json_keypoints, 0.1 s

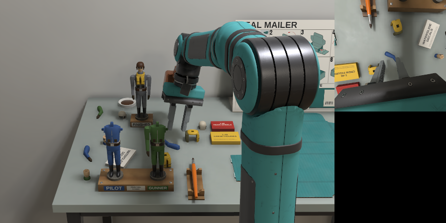R 575 -240 67, -2 24 -97, 50 84 20, 30. Base. Camera -282 534 718, 67 -58 -46, -65 -76 0
{"arm": {"points": [577.3, -268.7, 183.2, 562.5, -260.6, 61.8, 587.5, -218.7, 71.8]}, "base": [0.0, 0.0, 0.000]}

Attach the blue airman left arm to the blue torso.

{"arm": {"points": [545.4, -265.8, 180.2, 562.4, -262.3, 58.8, 574.1, -215.7, 72.0]}}
